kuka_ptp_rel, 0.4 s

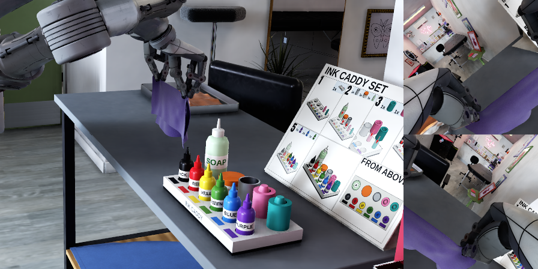R joints 77 113 -61 126 -97 62 -130, 482 -398 178, 11 -2 -99, 98 -16 12, 0, tips 17 41 135, 26 51 135, 8 52 135, -12 47 60. L joints 118 22 -86 112 67 -78 107, 519 -213 177, 12 -3 -99, -96 26 -12, 0, tips 17 -42 135, 27 -54 135, 4 -51 135, -12 -46 60. Torso joints 560. Base. Camera -344 -1547 525, 58 76 -31, 81 -59 6

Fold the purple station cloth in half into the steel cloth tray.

R: PTP_REL {A1 3.30, A2 -9.66, A3 1.81, A4 0.28, A5 -4.97, A6 8.03, A7 8.17}
L: PTP_REL {A1 -2.28, A2 6.46, A3 -0.90, A4 3.65, A5 -2.30, A6 1.35, A7 -2.38}
